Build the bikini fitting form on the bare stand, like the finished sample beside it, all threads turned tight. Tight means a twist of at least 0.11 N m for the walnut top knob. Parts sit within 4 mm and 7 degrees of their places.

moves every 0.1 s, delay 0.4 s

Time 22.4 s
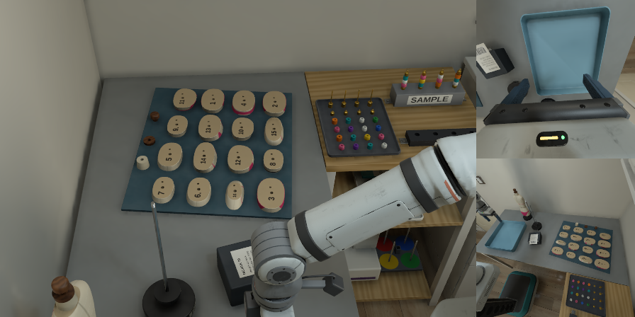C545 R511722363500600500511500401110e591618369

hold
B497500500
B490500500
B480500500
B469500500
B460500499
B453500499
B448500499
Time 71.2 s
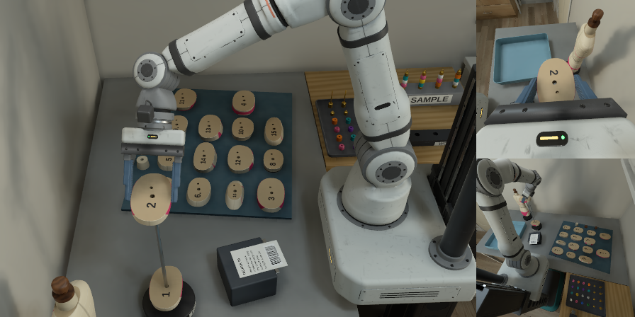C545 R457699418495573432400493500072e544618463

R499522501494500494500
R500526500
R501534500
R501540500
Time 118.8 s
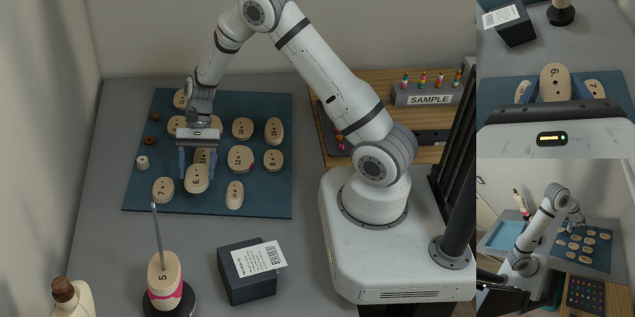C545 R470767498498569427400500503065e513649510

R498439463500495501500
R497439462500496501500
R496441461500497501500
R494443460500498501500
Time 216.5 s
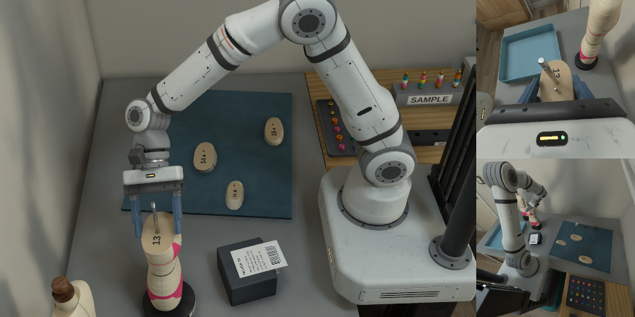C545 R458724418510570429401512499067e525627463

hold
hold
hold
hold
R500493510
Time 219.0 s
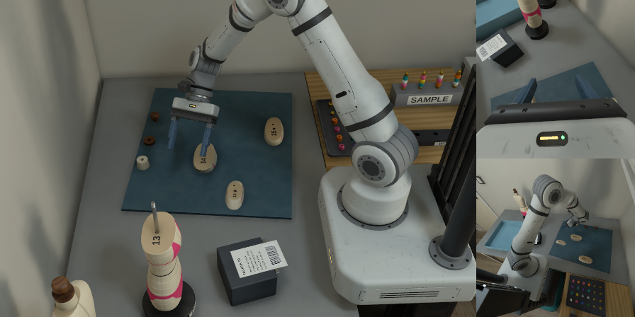C545 R464753508480571432405504532078e523639507

R510533527500491501500
R505526514501495500500
R502518506501498500500
R500510501
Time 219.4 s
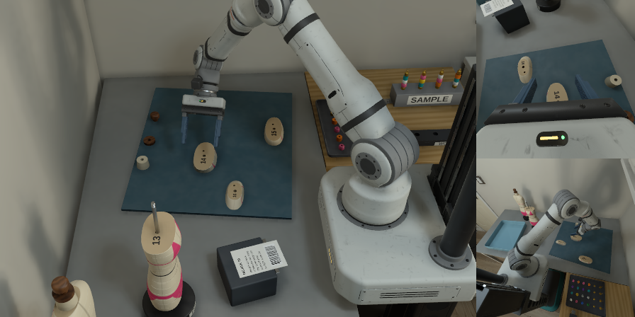C545 R471767529491570429401501513078e519655524

hold
hold
R500499500
hold
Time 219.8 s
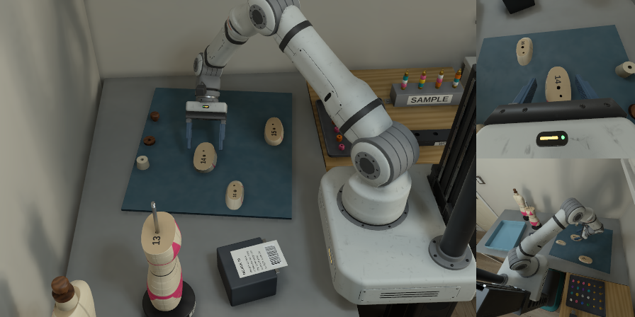C545 R473777535496571429400500506078e516666531

hold
R499507500
R498514501
R499518501
R500517500
R500515500
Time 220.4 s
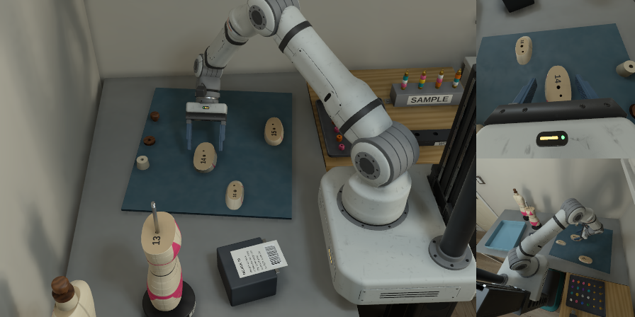C545 R473777535495571429400500507078e516666531

R500513500
R500507500
hold
hold
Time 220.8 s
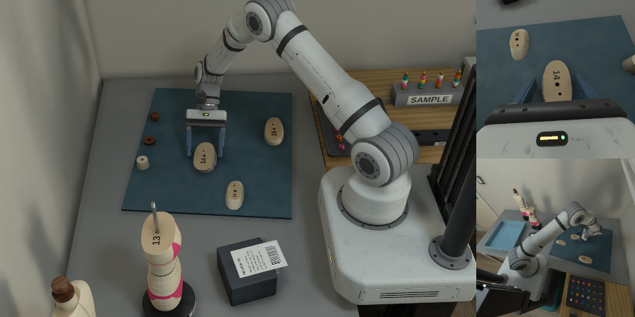C545 R473784535496571429400500507078e514671532

R500502499500500500483
hold
hold
hold
hold
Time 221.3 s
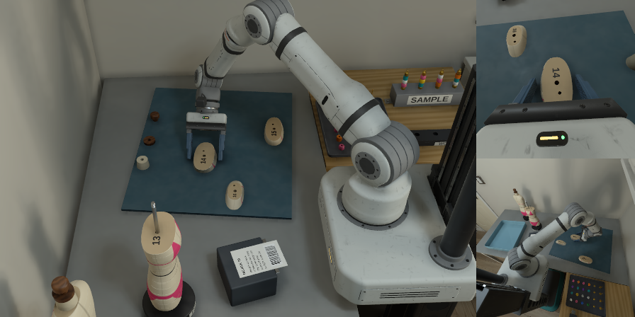C545 R472787535495571429400500507078e514673533

hold
hold
hold
R500490499
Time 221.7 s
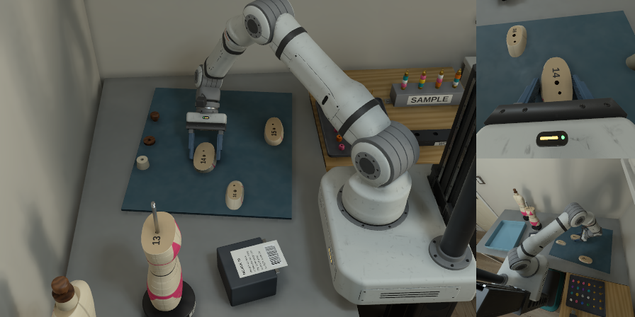C545 R472787535495571429400500507066e514673533

R500477498
R500462492500498500500
R500455483500496500500
R499451471499493500500
R498450461499491501500
R498449455499490501500
R498450453499491501500
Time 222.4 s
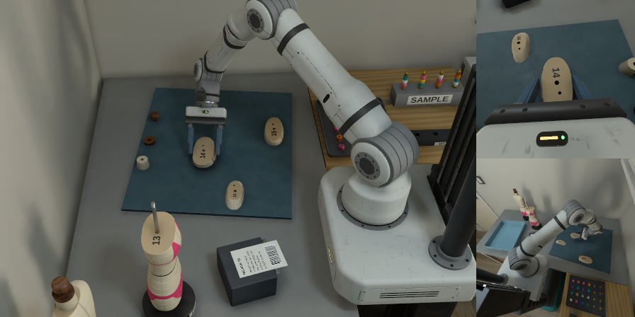C545 R473779534496571429400500506066e515667531

R498450454499491500500
R498450454499491500500
R497450454499492500500
R497451453498493501500
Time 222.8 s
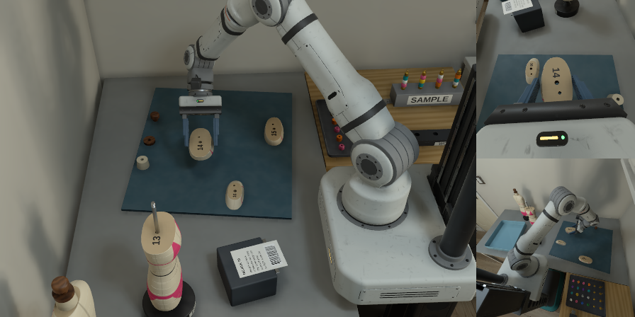C545 R472759519503571429400499495066e517650517

R496452453499494501500
R496453452499495501500
R495453451499496501500
R494454451500497501500
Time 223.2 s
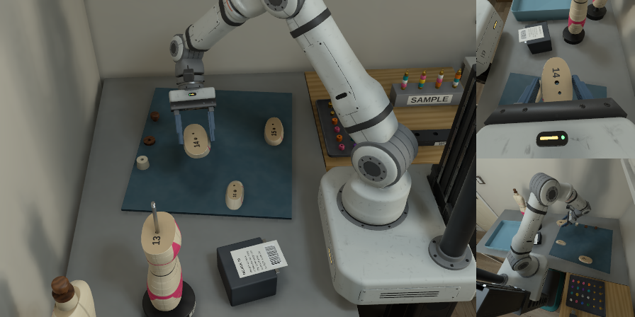C545 R471738500511570430402499483066e522637501

R493455450500499501500
R492457449501502502500
R490460447501506502500
R487464445502511502500
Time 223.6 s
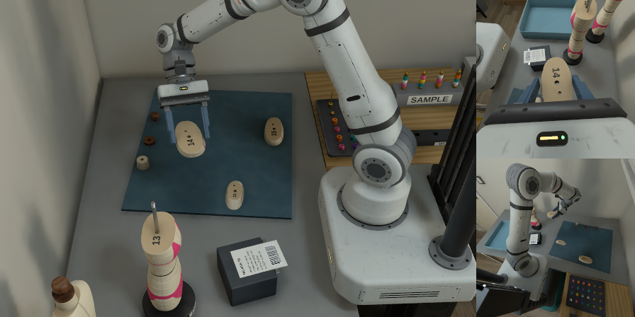C545 R469719481516570430403497475066e530627487

R484473442503515502500
R484482439504517502500
R486492440503513502500
R488500444501508501500
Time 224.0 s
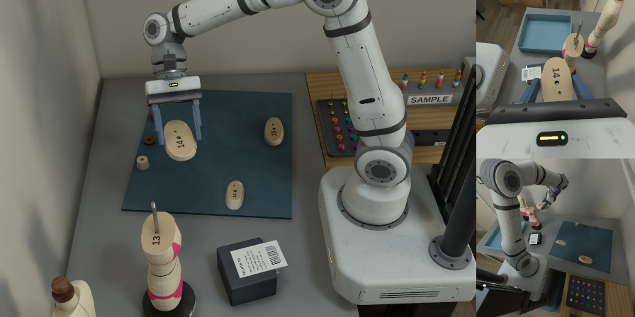C545 R466701460513572432403495477066e539621476

R491507454
R494511465
R497512477
R498511486
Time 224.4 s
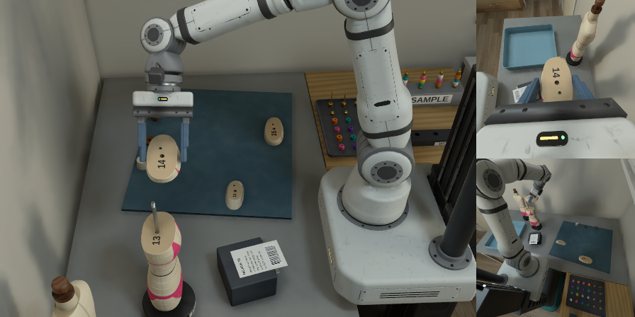C545 R461693435498575434400494496066e549617467

R499507494
hold
hold
hold
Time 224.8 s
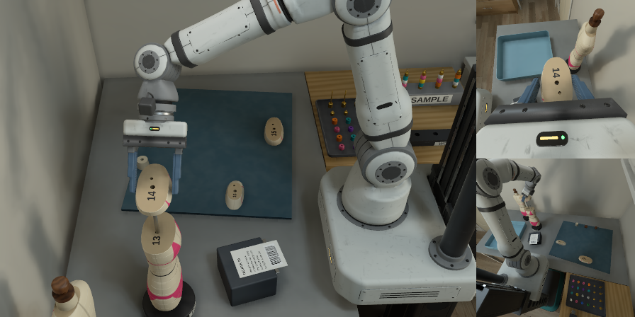C545 R458697419496575434400494499066e546618463

R499502500
R500504500
R500508500
R501510500
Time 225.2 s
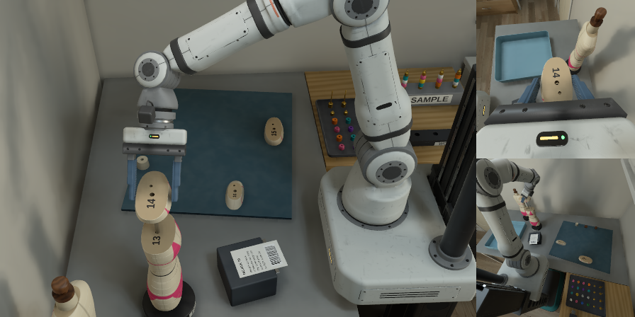C545 R458698418496575434400493499066e546618463

R501511500
R500511500
R499514501497500497500
R499517501493500493500
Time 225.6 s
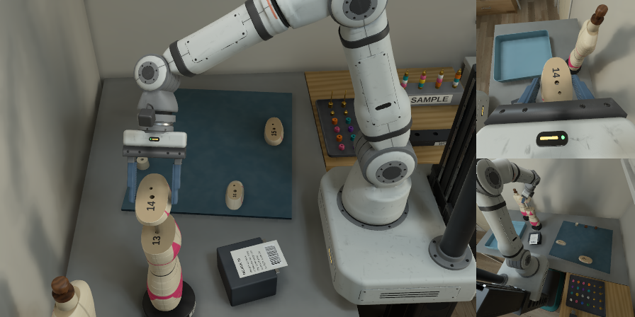C545 R458701418495575434400493499066e545618463

R499522501494500494500
R500525501
R500530500
R500533500
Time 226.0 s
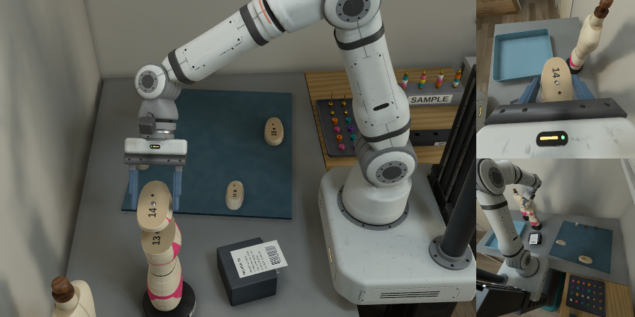C545 R458706418498573432400496499066e542619463

R499525501
R500514501
hold
hold
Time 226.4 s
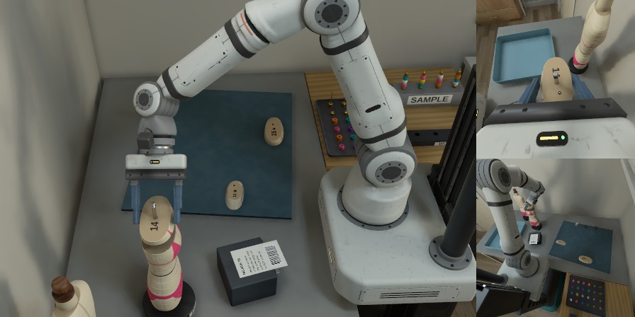C545 R458717418500571429400500499066e534622463

R500501500500500500514
R500500500
hold
hold
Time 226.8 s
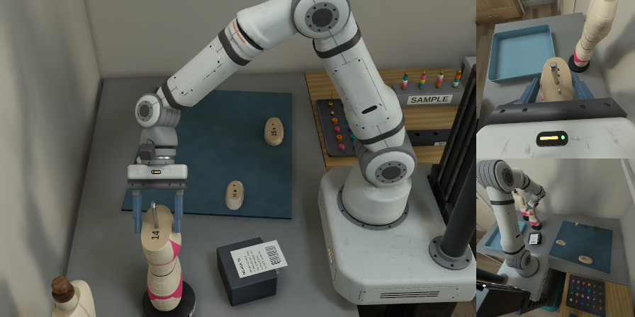C545 R458722418500570429400500499066e530624463

hold
hold
hold
R500493510
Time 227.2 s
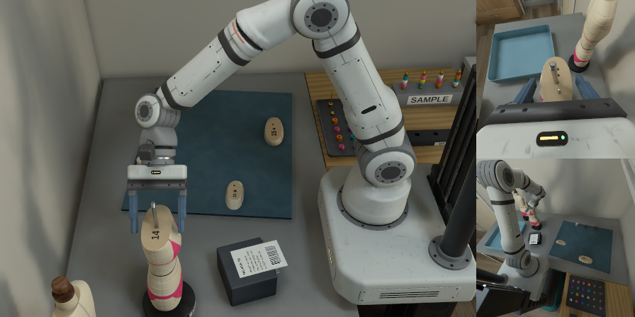C545 R458722418500570429400500499080e530624463

R500486522
R502480539500501500500
R504478550500503500491
R509486559500506500500
R514497562500509499500
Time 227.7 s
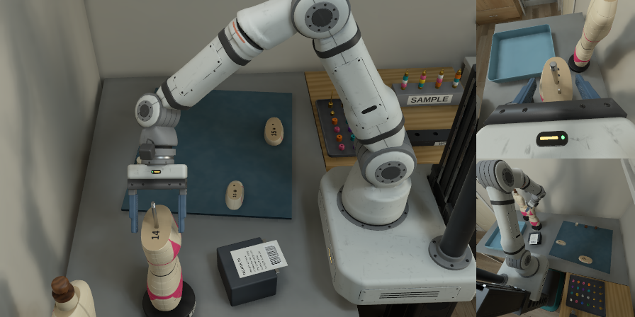C545 R458721419500570429400500499080e531624463

R518509562500511499500
R520516561499511500500
R522521560499510500500
R524522560500509500500
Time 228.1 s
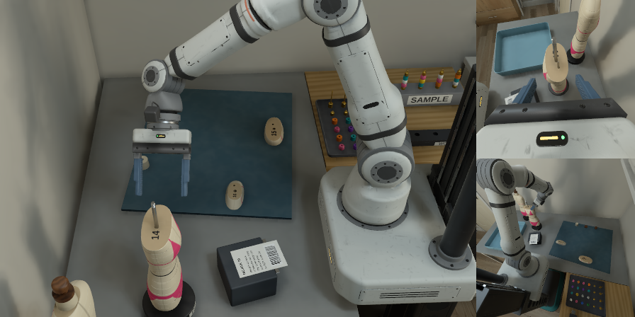C545 R459714438497570429400499504077e537621470

R525523559501507500500
R526523558500506500500
R526524557500505499500
R527525557
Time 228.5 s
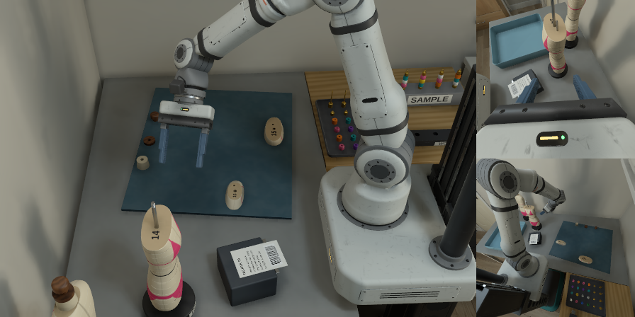C545 R467719463486569429402500519071e542620478

R528526556501501500500
R529527555
R530528555
R530528554501499499500
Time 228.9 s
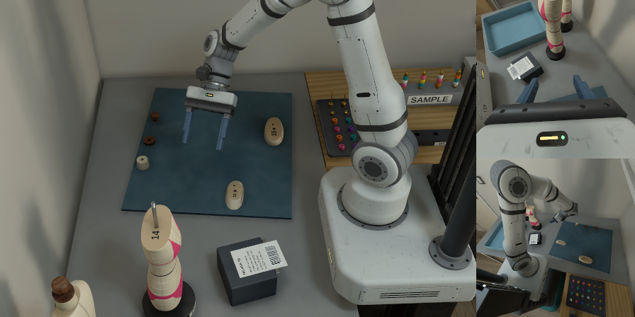C545 R477728487480569430404500528071e542622489

R531528554501497499500
R531529553501496500500
R532530552501495500500
R533531552501494500500
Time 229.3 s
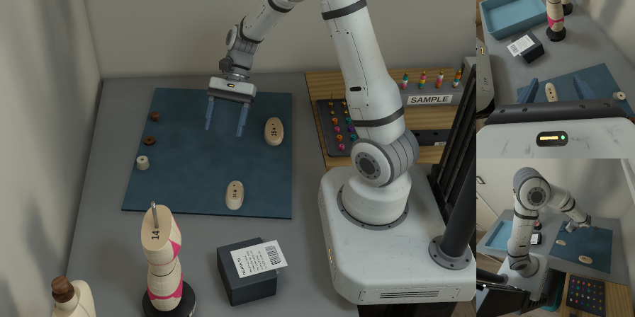C545 R489738510479569431404500529071e541628504

R533531551501493499500
R534532551501492499500
R533532549501491500500
R532533546501491500500
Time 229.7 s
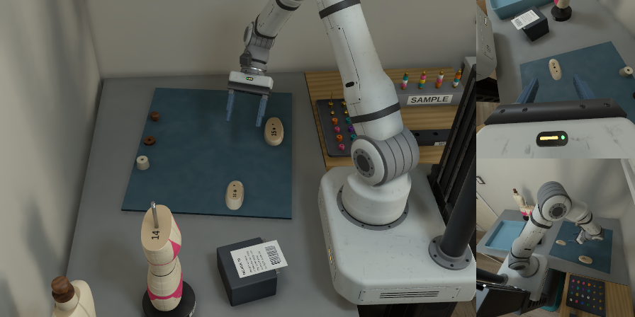C545 R501750532482570430403500525071e542638521

R526534537501493500500
R518533526501495500500
R510527514
R504520506501498499500
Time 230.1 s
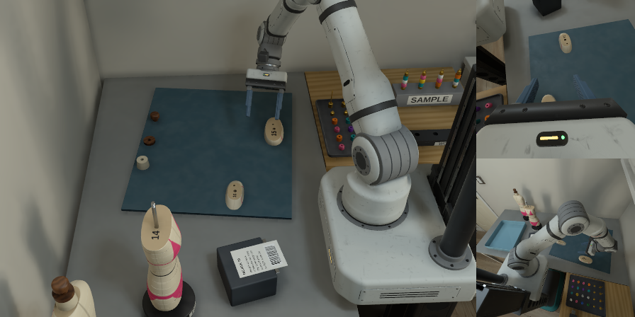C545 R515762552490570429401500515071e544651537

R501511501
hold
hold
hold
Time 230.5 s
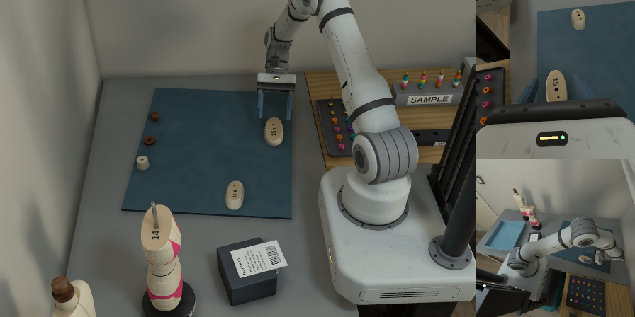C545 R523774564494570429400500507071e546664547

R500507500500500500497
R500514500500501500497
R500518500
R500518500
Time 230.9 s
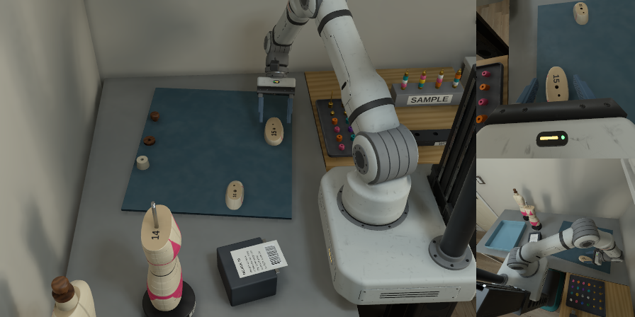C545 R523777564496571430400500506071e546666548

R500516500
R500513500
R500507500
hold
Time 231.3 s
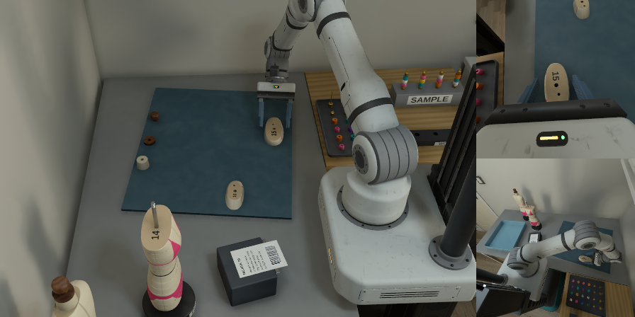C545 R523783564495571430400500507068e545669550

hold
R500501500500500500486
hold
hold
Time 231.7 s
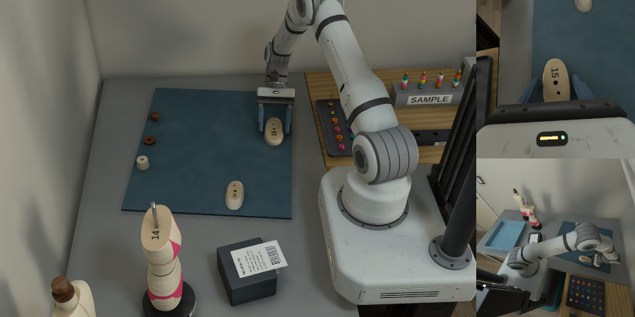C545 R523787564495571430400500507068e545673551

hold
hold
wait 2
R500501499500500500495
hold
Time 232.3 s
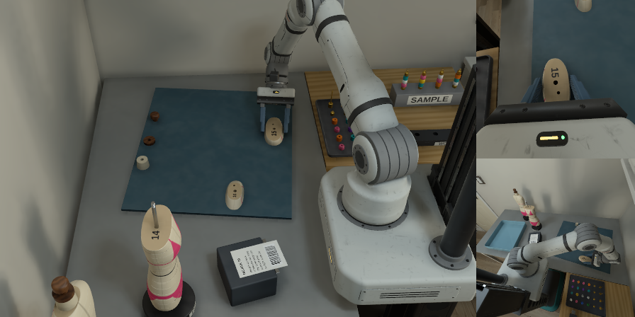C545 R523787564495571429400500507058e545673551

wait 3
R500489499
R499476497500499500500
R497463490500498500500
R493458479500497500500
R487457466500495501500
R483458454500493501500
R481459449500492501500
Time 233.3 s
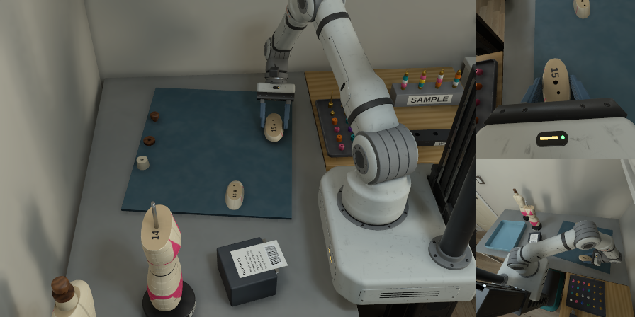C545 R523781564496571430400500506057e545669550

R481459448500492501500
R480459447500494501500
R479460447499495501500
R478461447499495501500
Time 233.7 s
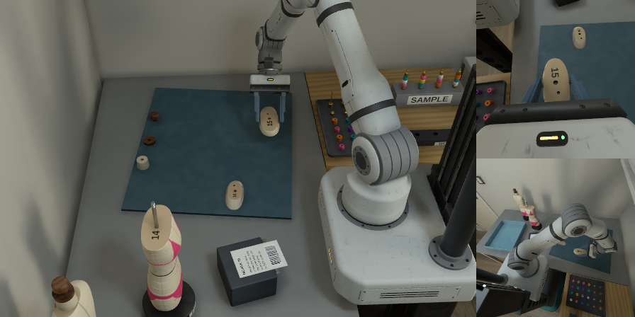C545 R518764549500571430400499499057e543653538

R478461447500496501500
R477461447500497501500
R477462446500498501500
R475463447
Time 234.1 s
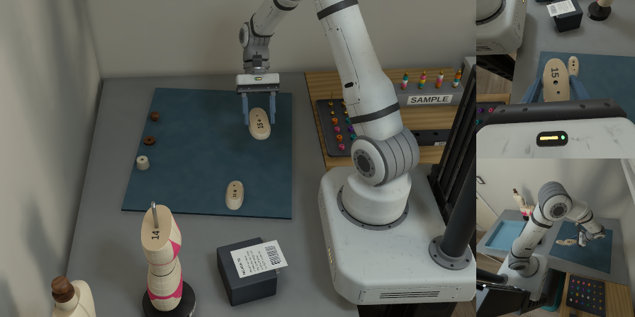C545 R510747527506572431401498490057e540637519

R474464446500499501500
R474464446500500501500
R474464446500501501500
R473465446500502501500
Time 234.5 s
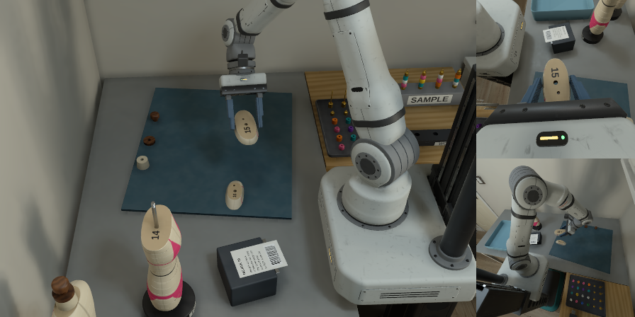C545 R500732505508573432401497485057e542626500

R471465446500503501500
R470466445500504502500
R470467445500505502500
R470468445501505501500
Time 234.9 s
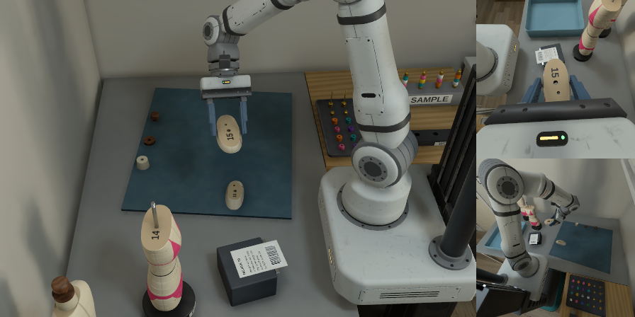C545 R490718483507573433401496485057e547619484

R469469445501506501500
R468473443500506501500
R468478442500506501500
R469488443500505501500
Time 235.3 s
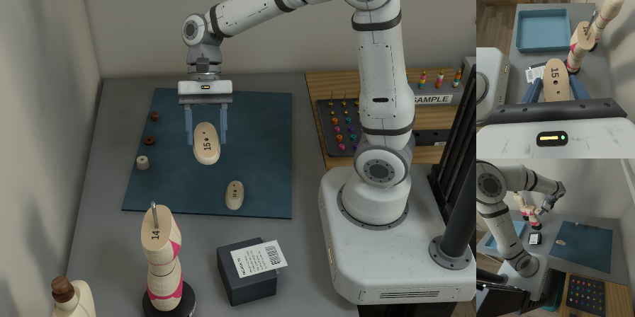C545 R479704461502574433401494490057e553616473

R471498446
R477505455
R482509465
R488510477
